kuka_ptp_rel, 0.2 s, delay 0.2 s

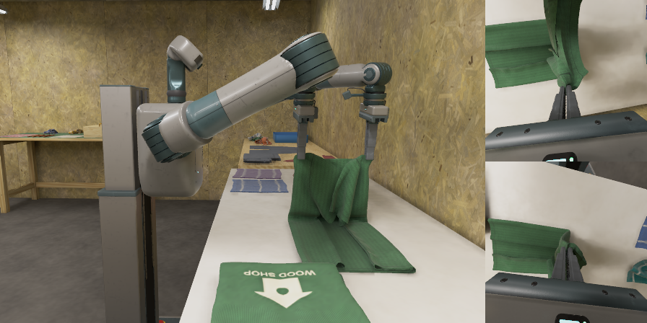R joints 118 27 -94 116 -63 82 -93, 469 -45 1044, 0 10 -99, 0 99 10, 4. L joints 116 -4 -109 54 119 -94 53, 690 -48 1044, 1 10 -99, 0 99 10, 4. Torso joints 600. Base. Camera 290 -1186 1206, -1 99 -16, 100 1 0

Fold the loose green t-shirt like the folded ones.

R: PTP_REL {A1 -0.03, A2 -1.92, A3 0.21, A4 -0.87, A5 -0.03, A6 -0.36, A7 1.01}
R: GRIP(0.0)
L: PTP_REL {A1 0.78, A2 1.93, A3 -0.98, A4 2.53, A5 0.56, A6 0.90, A7 0.03}
L: GRIP(0.0)
SET_base({forward 0.8, left -14.4, turn_left 0.00})
